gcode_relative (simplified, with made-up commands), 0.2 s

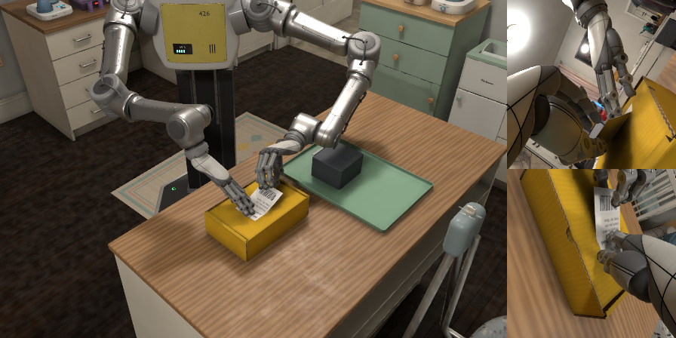R 757 91 914, 24 -22 -95, 30 94 -15, 41, tips 30 105 101, 29 157 102, 4 167 109, -19 157 105. L 725 246 953, 77 -17 -62, -40 64 -66, 20, tips 15 -31 135, 25 -67 135, 7 -67 136, -12 -68 131. Base. Camera 1761 218 1822, -79 -1 -62, 0 100 -1

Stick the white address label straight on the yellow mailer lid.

T1 G91 G1 X0.0 Y0.0 Z0.0 A0.0 B0.0 C0.0 S26.1
T1 M100 (index) -0.9 -1.2 1.1
T1 M100 (middle) 0.8 -1.1 1.4
T2 G91 G1 X-2.1 Y2.1 Z0.1 A0.0 B0.0 C0.0 S16.9
T2 M100 (thumb) -0.3 -1.6 -0.5
